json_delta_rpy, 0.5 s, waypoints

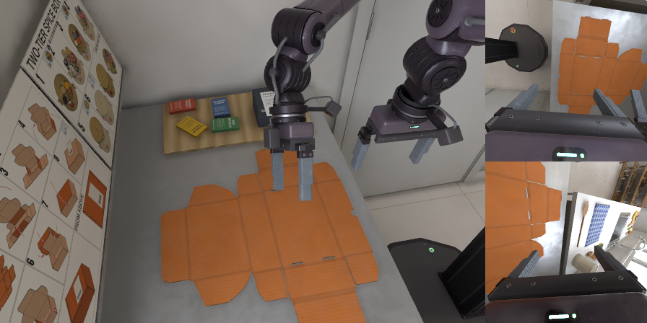R 622 -3 1124, 11 68 -73, -20 73 65, 110. L 430 -23 1137, 8 0 -100, 100 0 8, 110. Base. Camera 748 373 1653, -7 -65 -75, -99 16 -5

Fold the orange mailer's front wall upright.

{"right": {"position": {"x": -9.7, "y": -34.9, "z": 13.7}, "rotation": {"roll": -1.8, "pitch": 12.1, "yaw": -4.6}}, "left": {"position": {"x": -0.1, "y": -0.2, "z": -0.1}}, "base": {"forward": -0.1, "left": 0.0, "turn_left": 0.0}}
